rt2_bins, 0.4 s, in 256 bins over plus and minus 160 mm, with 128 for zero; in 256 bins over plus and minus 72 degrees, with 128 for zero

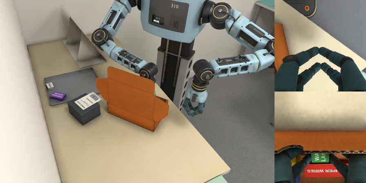R 339 35 20, 0 0 -100, -6 100 0, 32, tips 19 -24 130, 19 24 131, -19 24 131, -19 -24 131. L 359 276 131, 0 0 -100, -1 100 0, 0, tips 18 4 130, 19 -9 131, -19 -5 130, -19 8 130. Base. Camera 1128 409 858, -67 -36 -65, -50 86 3

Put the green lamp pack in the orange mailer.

0 130 116 189 128 128 125 104 128 113 128 128 144 129 128 145 129 128 112 129 128 128 128 128 128 128 255 128 128 128 128 128 128 128 128 128 128 128 128 128 128 128
